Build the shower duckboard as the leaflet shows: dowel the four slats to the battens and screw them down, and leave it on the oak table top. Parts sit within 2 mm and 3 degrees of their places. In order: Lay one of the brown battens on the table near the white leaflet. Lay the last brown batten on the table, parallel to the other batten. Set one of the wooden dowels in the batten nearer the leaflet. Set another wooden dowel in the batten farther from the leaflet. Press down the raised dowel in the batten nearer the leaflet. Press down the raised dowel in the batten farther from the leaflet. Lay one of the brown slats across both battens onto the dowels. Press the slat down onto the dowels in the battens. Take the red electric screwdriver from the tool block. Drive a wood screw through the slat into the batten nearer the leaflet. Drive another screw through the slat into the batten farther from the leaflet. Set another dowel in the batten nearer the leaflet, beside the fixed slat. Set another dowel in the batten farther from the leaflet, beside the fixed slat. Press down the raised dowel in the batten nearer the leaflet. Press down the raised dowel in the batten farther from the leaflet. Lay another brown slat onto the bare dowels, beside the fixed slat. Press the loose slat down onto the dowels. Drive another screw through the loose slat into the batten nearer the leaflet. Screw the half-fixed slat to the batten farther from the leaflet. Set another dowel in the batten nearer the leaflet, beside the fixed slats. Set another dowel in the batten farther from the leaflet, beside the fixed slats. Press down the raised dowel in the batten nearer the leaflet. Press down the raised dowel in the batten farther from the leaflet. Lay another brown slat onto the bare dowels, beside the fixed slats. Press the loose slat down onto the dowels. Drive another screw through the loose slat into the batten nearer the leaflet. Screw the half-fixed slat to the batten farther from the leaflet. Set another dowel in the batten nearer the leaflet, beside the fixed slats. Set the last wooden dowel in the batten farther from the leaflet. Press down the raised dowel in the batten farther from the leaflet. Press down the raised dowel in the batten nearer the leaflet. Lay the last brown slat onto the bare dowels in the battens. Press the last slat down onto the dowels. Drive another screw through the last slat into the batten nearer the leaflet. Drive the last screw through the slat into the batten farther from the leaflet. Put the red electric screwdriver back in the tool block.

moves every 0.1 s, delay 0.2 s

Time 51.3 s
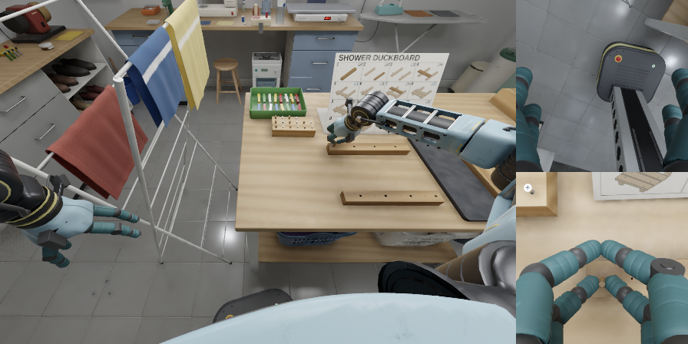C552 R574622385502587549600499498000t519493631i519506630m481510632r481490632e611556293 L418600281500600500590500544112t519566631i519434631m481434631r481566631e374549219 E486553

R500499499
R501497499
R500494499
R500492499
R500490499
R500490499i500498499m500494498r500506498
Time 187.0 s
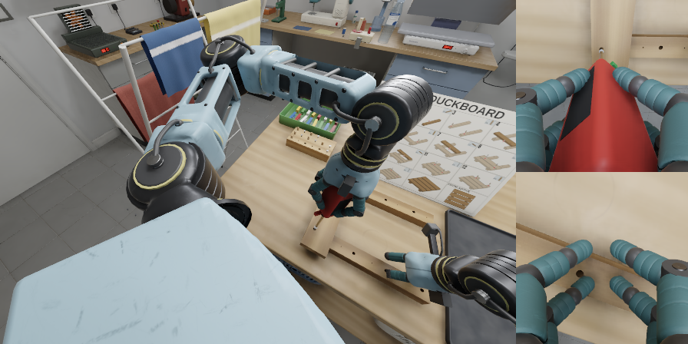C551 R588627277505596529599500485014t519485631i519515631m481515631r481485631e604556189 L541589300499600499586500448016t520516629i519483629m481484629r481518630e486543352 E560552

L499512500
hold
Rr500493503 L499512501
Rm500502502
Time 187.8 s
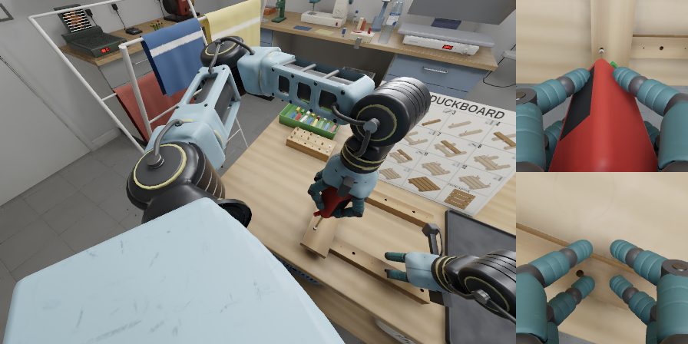C551 R588627277505596529599500485014t519485631i519515631m481515631r481485631e604555189 L541589300499600499586500449016t520516629i519483629m481484629r481518630e486543352 E560552

Rm500502501 L499512500
L499513500
hold
hold
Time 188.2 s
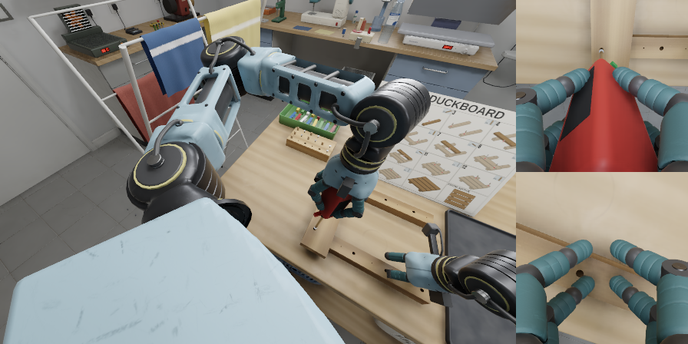C551 R588627277505596529599500485014t519485631i519515631m481515631r481485631e604555189 L541590300499600499586500449016t520516629i519483629m481484629r481518630e486543352 E560552

L500513501
Rr500492502
hold
L500513500
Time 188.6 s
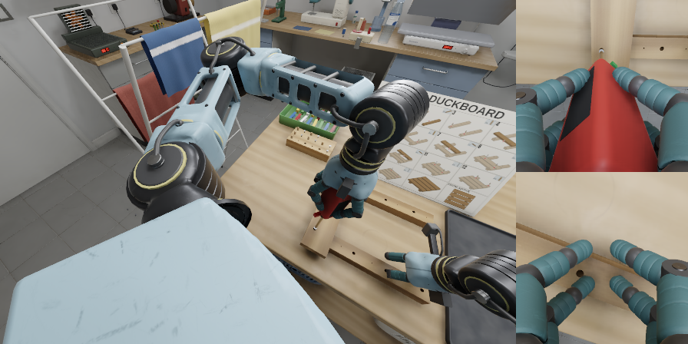C551 R588627277505596529599500485014t519485631i519515631m481515631r481485631e604555189 L541590300499600499586500449016t520516629i519483629m481484629r481518630e486544352 E560552

hold
Rm500503501
hold
hold
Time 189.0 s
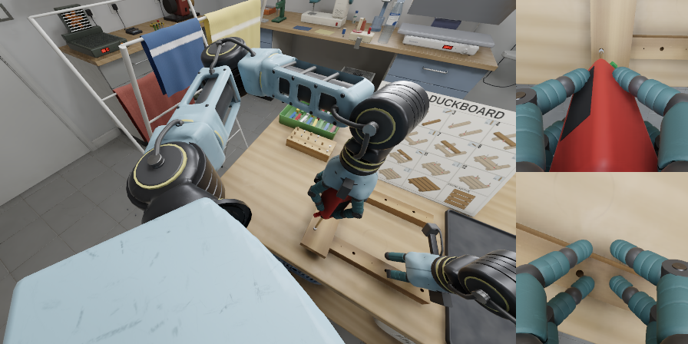C551 R588627277505596529599500485014t519485631i519515631m481515631r481485631e604555189 L541590300499600499586500449016t520516629i519483629m481484629r481518630e486544352 E560552

hold
hold
hold
L499511500
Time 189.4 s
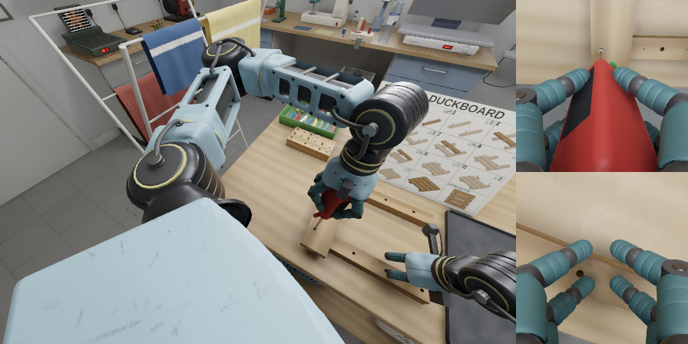C551 R588627277505596529599500485014t519485631i519515631m481515631r481485631e604555189 L541591300499600499586500449016t520516629i519483629m481484629r481518630e486544352 E560552

hold
L499511500
hold
L499511500
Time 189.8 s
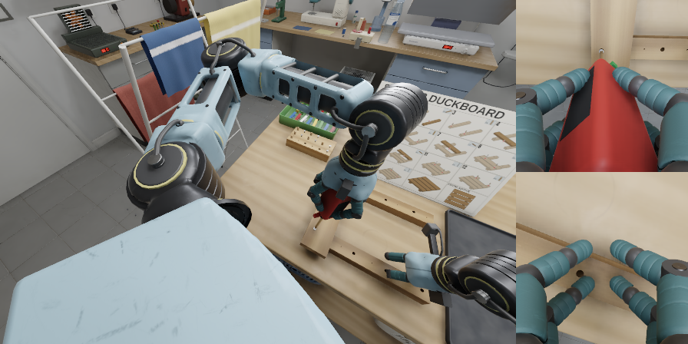C551 R588627277505596529599500485014t519485631i519515631m481515631r481485631e604555189 L541591300499600499586500449016t520516629i519483629m481484629r481518630e486544352 E560552

L499511500
L499512500
Rm500503501
hold
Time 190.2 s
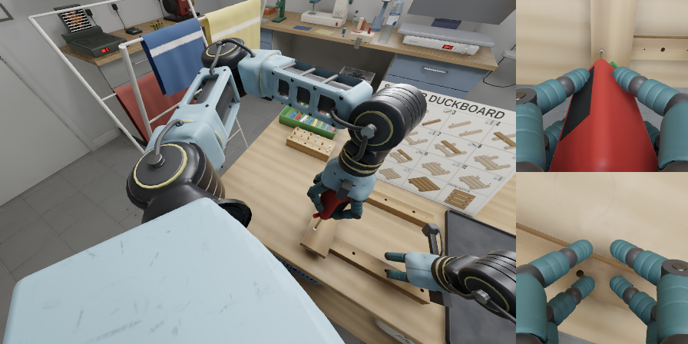C551 R588627277505596529599500485014t519485631i519515631m481515631r481485631e604555189 L541591300499600499586500449016t520516629i519483629m481484629r481518630e486544352 E560552

L500512500
Rr500491503
L500512500
L499512500
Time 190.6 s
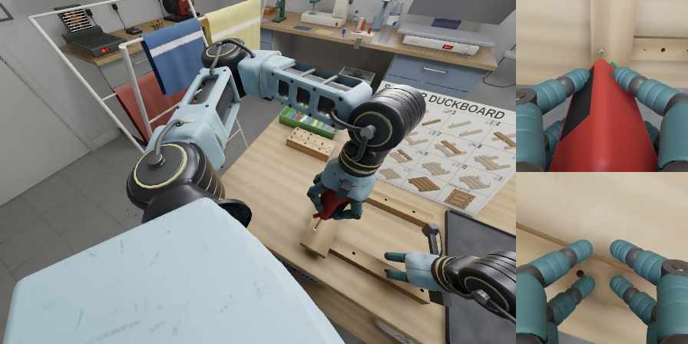C551 R588627277505596529599500485014t519485631i519515631m481515631r481485631e604556189 L541592300499600499586500449016t520516629i519483629m481484629r481518630e486544352 E560552

L499512500
L499512500
hold
L499513500
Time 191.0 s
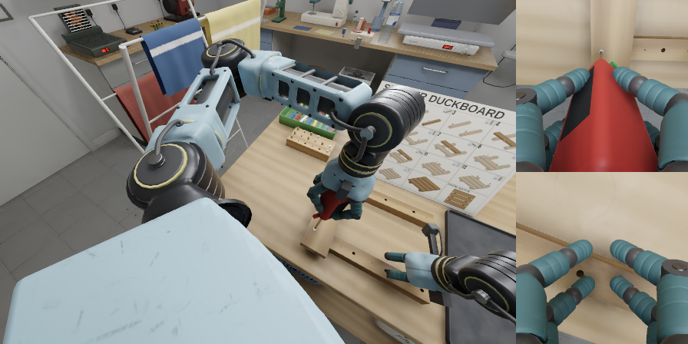C551 R588627277505596529599500485014t519485631i519515631m481515631r481485631e604556189 L541592300499600499586500449016t520516629i519483629m481484629r481518630e486544352 E560552

Rm500503502
hold
Rr500490503 L500513500
L500514500
hold
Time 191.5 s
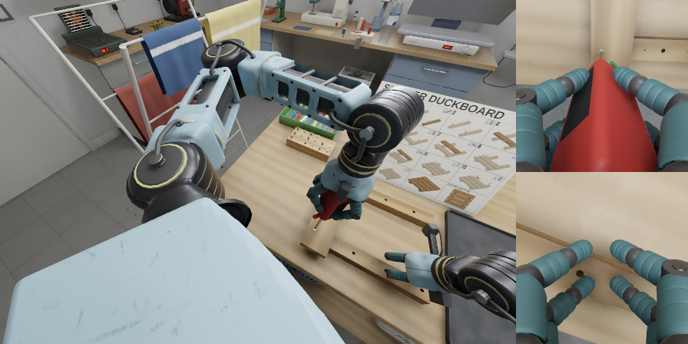C551 R588627277505596529599500485014t519485631i519515631m481515631r481485631e604556189 L541592300499600499587500450016t521515629i519483629m481484629r481518630e486545353 E560552

hold
L499515501
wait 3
E499500
E488500
Rm500504501 E466500
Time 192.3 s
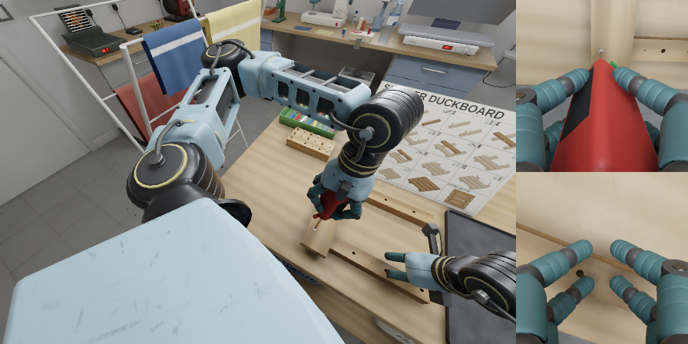C551 R588627277505596529599500485014t519485631i519515631m481515631r481485631e604556190 L541592300499600499587500450016t521515629i519483629m481484629r481518630e486545353 E560552

E438500
E409500
R500507500 E382500
E360500
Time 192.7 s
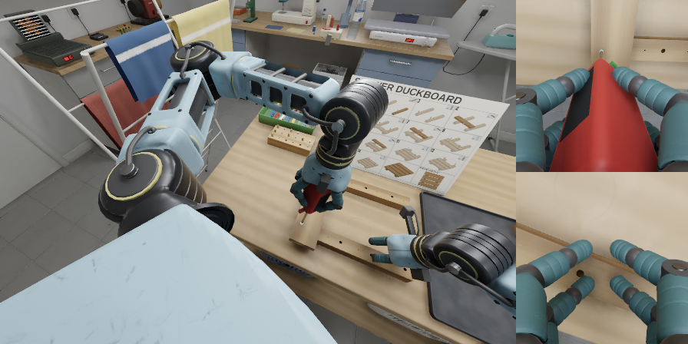C551 R576627295498596530600500507014t519485631i519515631m481515631r481485631e610556213 L525592307500600499595500470016t521515629i519483629m481484629r481518630e460545347 E548552

R500507500500500500500 E344500
E334500
L500515500 E331500
E336500
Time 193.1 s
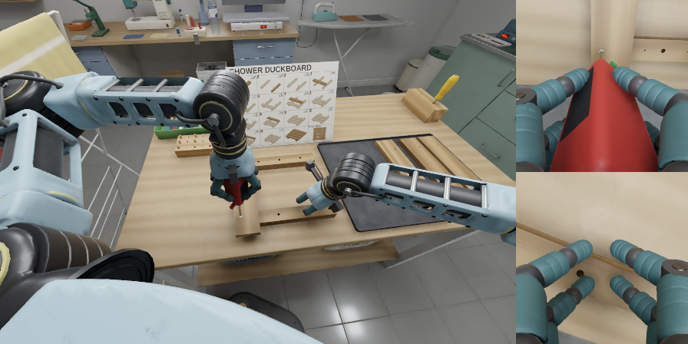C551 R523627327481595523576500565014t519485631i519515631m481515631r481485631e600556282 L474592306500600499594500533016t521515629i519483629m481484629r481518630e399545299 E511552

E347500
E365500
E388500
E416500
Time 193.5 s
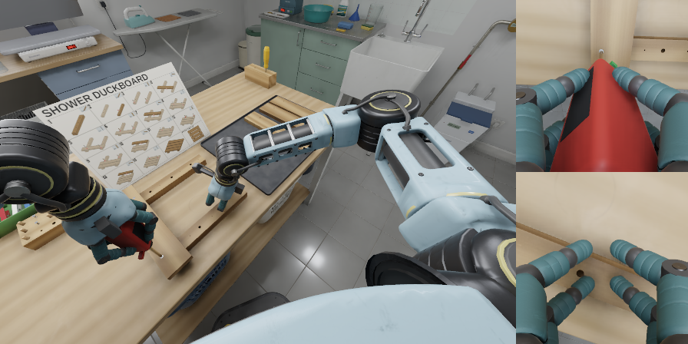C551 R458627319471595505518500598014t519485631i519515631m481515631r481485631e546556332 L433592273501600499552500585016t521515629i519483629m481484629r481518630e379545219 E472552

E448500
hold
hold
hold
